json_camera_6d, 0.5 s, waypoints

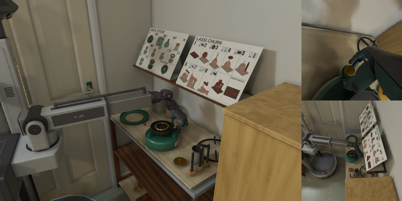R 173 161 1396, -14 88 46, 97 22 -12, 45, tips 15 18 122, 24 78 123, 7 78 123, -8 31 77, -18 32 69. Base. Camera 845, -3 -90 -43
{"arm": {"position": [0.173, 0.161, 1.396], "rotation": [0.206, -0.427, 0.881, 0.969, 0.217, -0.122], "gripper": 0.045, "thumb": [0.015, 0.018, 0.122], "index": [0.024, 0.078, 0.123], "middle": [0.007, 0.078, 0.123], "ring": [-0.008, 0.031, 0.077], "little": [-0.018, 0.032, 0.069]}, "base": [0.000, 0.000, 0.000]}

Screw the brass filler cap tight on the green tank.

{"arm": {"position": [0.174, 0.161, 1.397], "rotation": [0.054, -0.431, 0.901, 0.989, 0.150, 0.012], "gripper": 0.045, "thumb": [0.015, 0.018, 0.122], "index": [0.024, 0.078, 0.123], "middle": [0.007, 0.078, 0.123], "ring": [-0.008, 0.031, 0.077], "little": [-0.018, 0.032, 0.070]}, "base": [-0.001, 0.000, 0.000]}
